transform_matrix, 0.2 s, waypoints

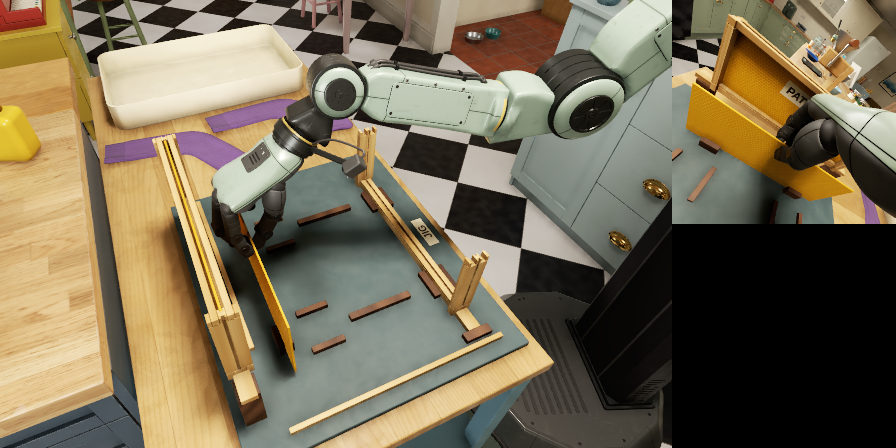R 802 121 139, 10 5 -99, 92 38 11, 0, tips 20 48 148, 30 65 150, 8 65 150, -13 49 73. Base. Camera 695 577 658, -3 -68 -73, -100 4 1
matrix: -0.380 0.920 0.100 0.802 0.925 0.377 0.048 0.121 0.006 0.111 -0.994 0.139; gripper: 0.000; thumb: 0.020 0.048 0.148; index: 0.030 0.065 0.150; middle: 0.008 0.065 0.150; ring: -0.013 0.049 0.073
base: 0.000 0.000 0.000

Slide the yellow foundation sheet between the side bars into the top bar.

matrix: -0.379 0.920 0.100 0.796 0.925 0.376 0.048 0.118 0.007 0.110 -0.994 0.161; thumb: 0.022 0.066 0.142; index: 0.029 0.057 0.147; middle: 0.007 0.056 0.146; ring: -0.013 0.050 0.071
